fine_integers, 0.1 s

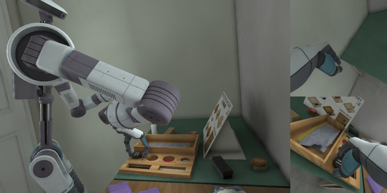R 348 -125 41, 0 0 -100, 77 -64 0, 57, tips 21 19 153, 30 96 154, 5 97 154. L 610 392 181, 0 0 -100, -95 -31 0, 0, tips 22 -44 153, 25 -72 155, 8 -54 93. Base. Camera 72 -1059 475, 36 92 -15, 92 -38 -13
34782,-12505,4051,-28436,-13332,-56,5688,2142,1912,15321,2968,9612,15448,540,9668,15449,60964,39241,18109,25452,-18392,-54,0,2157,-4397,15298,2466,-7214,15537,840,-5413,9307,0,0,0

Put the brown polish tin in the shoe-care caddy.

34782,-12506,5951,-28318,-13579,-56,6416,2143,1550,15321,2968,9974,15447,541,10030,15449,60939,39230,18124,25453,-18393,-53,0,2170,-4360,15373,2466,-7233,15543,841,-5415,9319,-8,-6,0
